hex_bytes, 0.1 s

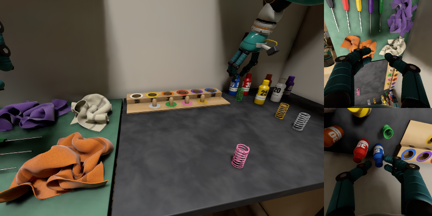R 294 145 544, -11 96 25, -92 0 -38, 27, tips 0 -23 145, 12 21 146, -12 22 147. L -239 50 201, -6 94 34, -17 -34 92, 30, tips 0 24 145, 12 -24 146, -12 -23 146. Base. Head -14 29. Camera 232, 0 48 88, 100 0 0

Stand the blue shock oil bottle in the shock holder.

800800800800800800CBE80081B8008007DF8008007D87F9800800800800800800C3C800800800800800800800800800800800800800800
